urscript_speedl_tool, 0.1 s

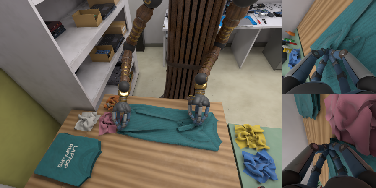R -243 873 487, -16 64 -75, 79 54 29, 5, tips 0 -11 179, 12 1 180, 0 14 179, -13 1 180. L 275 856 484, -16 65 -74, -98 -1 20, 5, tips 0 12 180, 13 0 181, -1 -12 181, -14 0 181. Base. Camera 1699, -8 74 66, 99 11 0

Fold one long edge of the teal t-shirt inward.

speedl(in_tool([0.018, 0.021, -0.031, 0.00, 0.00, 0.00]), a=5) # right
rq_move(255) # right
set_thumb([0.000, 0.000, 0.000]) # right
set_index([0.000, 0.000, 0.000]) # right
set_middle([0.000, 0.000, 0.000]) # right
set_ring([0.000, 0.000, 0.000]) # right
speedl(in_tool([-0.028, -0.001, -0.008, 0.00, 0.00, 0.00]), a=5) # left
rq_move(255) # left
set_thumb([0.000, 0.000, 0.000]) # left
set_index([0.000, 0.000, 0.000]) # left
set_middle([0.000, 0.000, 0.000]) # left
set_ring([0.000, 0.000, 0.000]) # left
set_base([0.000, 0.000, 0.00])
